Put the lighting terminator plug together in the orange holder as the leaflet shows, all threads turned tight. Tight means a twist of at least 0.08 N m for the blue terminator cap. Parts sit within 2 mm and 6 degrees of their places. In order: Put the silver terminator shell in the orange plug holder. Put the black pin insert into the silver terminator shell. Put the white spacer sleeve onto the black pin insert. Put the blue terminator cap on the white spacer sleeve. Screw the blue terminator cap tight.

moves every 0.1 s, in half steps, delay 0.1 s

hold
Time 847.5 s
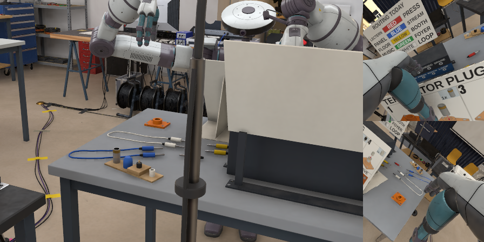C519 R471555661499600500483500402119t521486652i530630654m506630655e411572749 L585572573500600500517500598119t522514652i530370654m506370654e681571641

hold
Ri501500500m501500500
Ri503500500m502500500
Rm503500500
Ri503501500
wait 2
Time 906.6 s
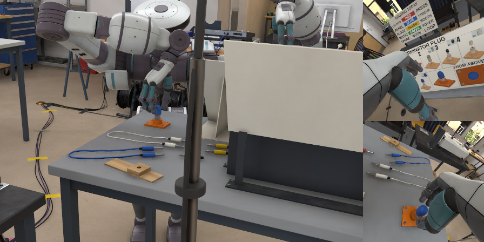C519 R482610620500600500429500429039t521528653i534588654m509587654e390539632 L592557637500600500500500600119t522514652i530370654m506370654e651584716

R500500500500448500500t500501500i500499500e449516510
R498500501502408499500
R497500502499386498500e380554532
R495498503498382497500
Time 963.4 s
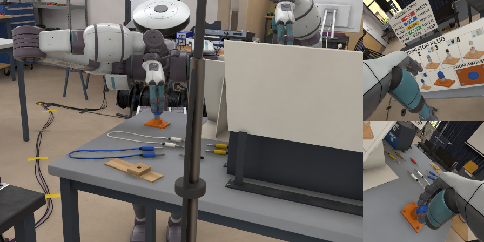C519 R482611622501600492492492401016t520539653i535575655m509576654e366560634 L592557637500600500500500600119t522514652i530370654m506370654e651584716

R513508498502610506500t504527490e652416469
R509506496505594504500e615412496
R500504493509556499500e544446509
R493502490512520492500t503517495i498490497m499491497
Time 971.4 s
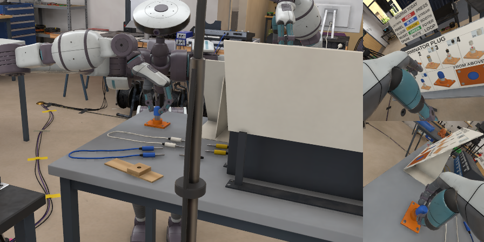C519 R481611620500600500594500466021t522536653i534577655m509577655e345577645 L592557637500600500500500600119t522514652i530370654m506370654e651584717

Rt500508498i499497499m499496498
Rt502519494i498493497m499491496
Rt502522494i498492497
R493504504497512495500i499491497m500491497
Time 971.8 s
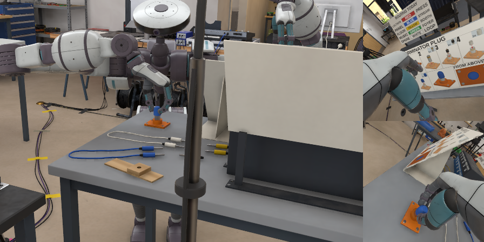C519 R481611620500600500594500466017t522538653i534576654m509575654e345577645 L592557637500600500500500600119t522514652i530370654m506370654e651584717

R487506509495528489500
R486506512495548489500t502520494i498489497m500490496
R492508513497564492500t502522493i497488496m499488495
R499508513498576497500t503524491i497486495m499486494e522474486
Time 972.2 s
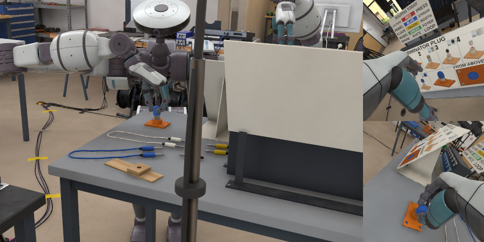C519 R480611621507600495580492441017t520540653i534577655m509577654e341576650 L592557637500600500500500600119t522514652i530370654m506370654e651584717

R503508512500584500500t505525491i497485495m499484494
R505506511501588502500m499483493
R507506510502594503500t510524492i497487496e604426433
R508506509502600503500e632418427
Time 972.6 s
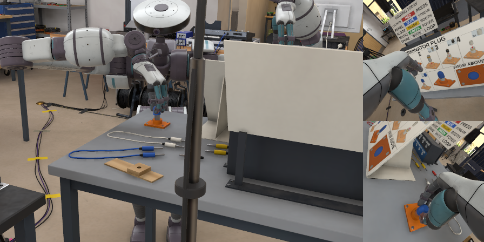C519 R481611622505600492541491409016t517541652i534576654m509579655e349570644 L592557637500600500500500600119t522514652i530370654m506370654e651584717

R512506507502606506500e654416424
R512506504502610506500e665426431
R514506503502612506500e664434444
R514508500502610506500t507524491i497485494e648412474
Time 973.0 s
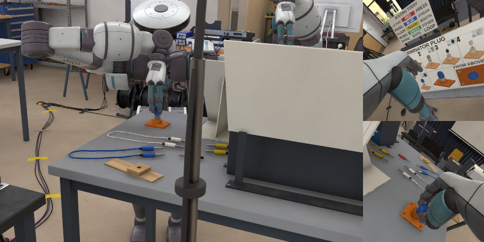C519 R482611622500600491471492405016t519541652i534577655m509578654e374556631 L592557637500600500500500600119t522514652i530370654m506370654e651584716

R508506497505588504500t505525491i498486495m499484494e603414499
R497502492511548498500e530458509
R491502489512516492500t502513496i499493498m500492497e482500505
R489500491509502492500t501500500i499500500m501500500
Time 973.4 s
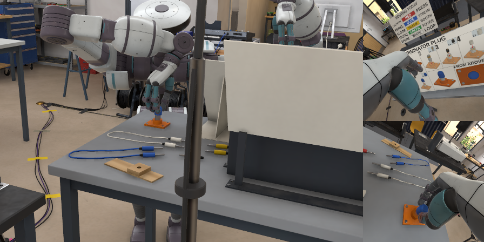C519 R483611621497600497429496429016t519540652i535577654m508577654e393542629 L593557637500600500500500600119t522514652i530370654m506370654e651584716

R495498496i499501500m500501500
R500498500503500498500t500500499
R502500499t500500499i500501500m500501500
Ri500501500m500501500
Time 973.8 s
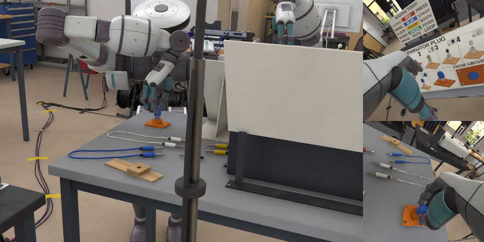C519 R482610621500600500429500429021t519538652i534579655m508579655e389544629 L592557637500600500500500600119t522514652i530370654m506370654e651584717

Rt500496500i500505500m500505499
Rt501491501i500509500m500509499
Ri500507500m501507500
Rt501495501i500503500
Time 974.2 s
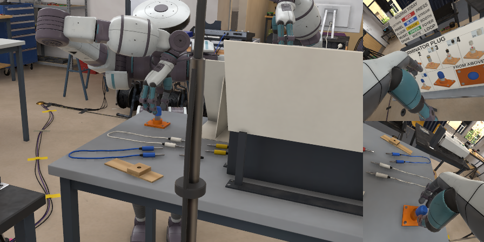C519 R482610620500600500429500429033t520532652i534585655m508585654e389544629 L592557637500600500500500600119t522514652i530370654m506370654e651584716

R500500500500494500500t501499501m501500501
R498500501500456500500m500499500
R498500501500412500500e419528523
R497500502499388498500
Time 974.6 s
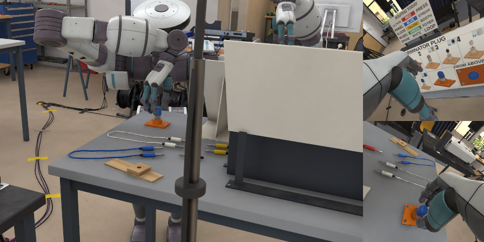C519 R482611620500600501443500418037t521529654i534587655m509586655e387545630 L593558637500600500500500600119t522514652i530370654m506370654e651584716

R497498502498384497500e367560543
R496500501498388497500
R497500499498392497500
R497500499499400496500e398576549
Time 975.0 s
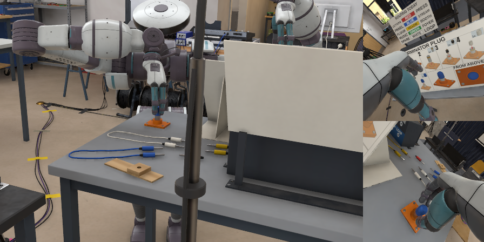C519 R482611621498600500526501403036t521530654i534586655m509586654e360559639 L592557637500600500500500600119t522514652i530370654m506370654e651584717

R496500498499406496500
R496500498499408496500t500503500i500498500m500498500
R499500498501410494500t501504499i499498500m500499500e452564525
R499500496502412496500t501508498i499496499m500497499
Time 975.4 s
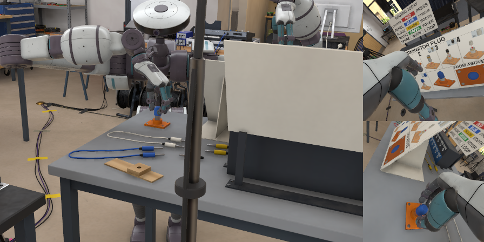C519 R481611621499600499579501438033t521532653i534585655m509585654e347572645 L592557637500600500500500600119t522514652i530370654m506370654e651584716

R499500496501430497500t500503500i500497500m500497500
R501500497501460497500t500502500i500496500m500495500
Rt500501501
Rt500503500i500495500m500495500
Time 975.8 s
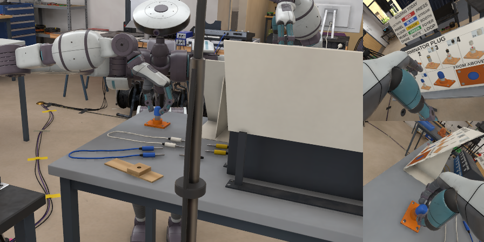C519 R481611620500600499594500467025t522535653i534581655m509581654e345578645 L592557637500600500500500600119t522514652i530370654m506370654e651584716

Rt500503500i500495500m500495500
Rt500504500i500495500m500495500
Rt500499500i500501500m500495500
Rt501509497i499496498m500497498
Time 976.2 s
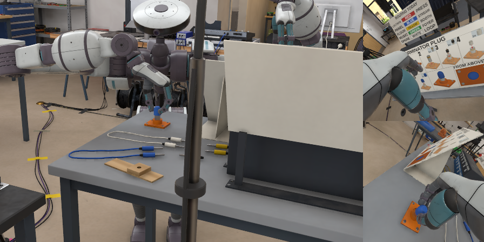C519 R481611620500600500594500467020t522536654i534578655m509576655e345578645 L592557637500600500500500600119t522514652i530370654m506370654e651584716

R500502500t502520494i498490497m499493496
Rt502524493i498488497m499492496
R497502502499506496500t501519494i499490497
R490506507496520491500e474498527
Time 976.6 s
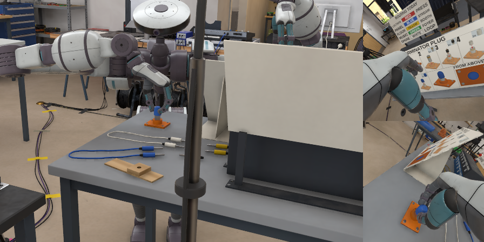C519 R481611620500600500594500467017t522540653i533578655m508576654e345578645 L592557637500600500500500600119t522514652i530370654m506370654e651584716

R485508510495540489500t502519494i498489496m500491496
R490508514494560492500t503522493i498487496m500489495
R496508512497572495500t504524492i498486496m500487495e511482495
R501508512499580498500t506524492i497485495m499485494
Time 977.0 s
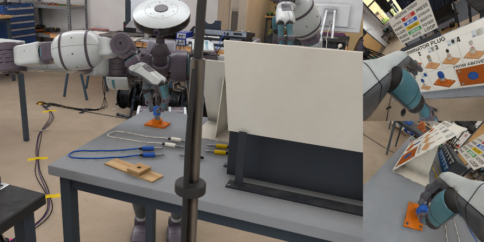C519 R480611621507600495579492440016t518541652i534578654m509578654e341576649 L592557637500600500500500600119t522514652i530370654m506370654e651584716

R502508511501586502500m499484493
R507508510502592503500e592432436
R510508508502600503500e626420426
R512508507501604504500t510524491e647416424
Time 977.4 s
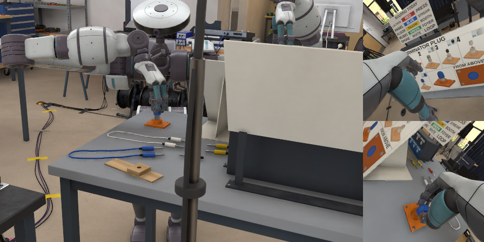C519 R481611622505600492532491406016t516542652i534577654m509579654e351568642 L592557637500600500500500600119t522514652i530370654m506370654e651584716

R512506507502608506500e662420429
R511508502502610506500e663436438
R512508499503612505500t510523492i497485495e656422464
R511506498503602505500e629408491
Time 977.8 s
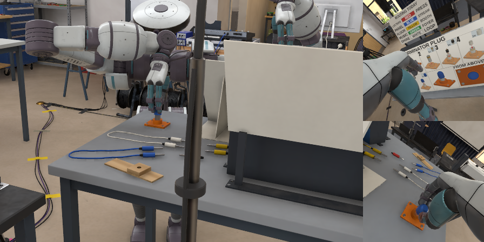C519 R483611622498600492452492413016t519541652i534578654m509578654e386550628 L592557637500600500500500600119t522514652i530370654m506370654e651584716

R503504493507566500500e561440505
R493502490511526495500t506517495i498489497m499489496
R489502491512504492500t501505499i499497499m500497499
R491500494508500494500t498500500i500500499m500502500
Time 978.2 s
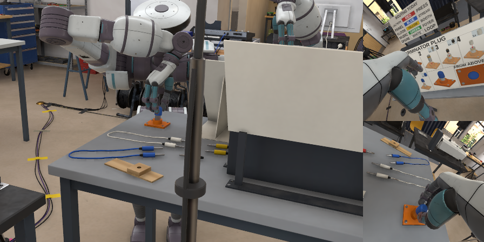C519 R483611621498600498429497429017t521540652i534578655m509576654e392543629 L592557637500600500500500600119t522514652i530370654m506370654e651584716

R498500497i500501500
Rt499500499m500502500
Ri500501500m500502500
Rt500498499i500503500m500504500
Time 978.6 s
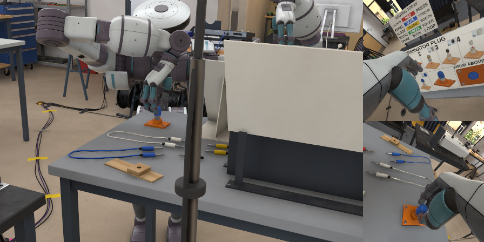C519 R482610621500600500429500429021t519539652i534580655m509580654e390544629 L592557637500600500500500600119t522514652i530370654m506370654e651584716

Rt500492500i500507500m500508500
Rt501490501i500507500
Rt502493501i500503500m500503501
R500496500i500501500
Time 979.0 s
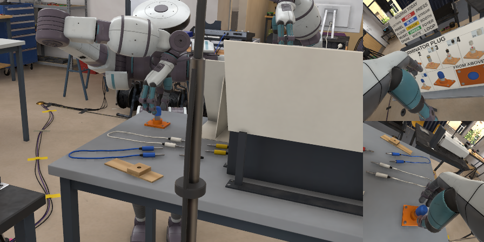C519 R482611621500600500429500429036t520531653i534587654m509587654e389545629 L592557637500600500500500600119t522514652i530370654m506370654e651584716

R500484500500498500500t501496500i500503500m500503500
R500466500500494500500
R500446500500484500500e480474520
R500428500499474498500e473470528
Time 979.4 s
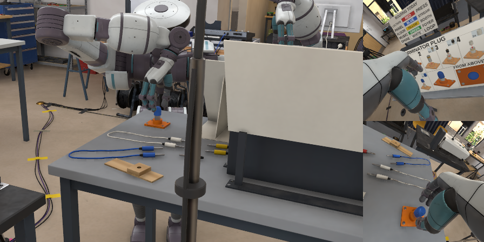C519 R482606621500600500431500428042t521527653i534589655m509589654e389543630 L592557637500600500500500600119t522514652i530370654m506370654e651584716

R500414500499468498500e468470531
R500408500499468498500e467474529
R499418498500468500500e470480527
R499436498500472500500
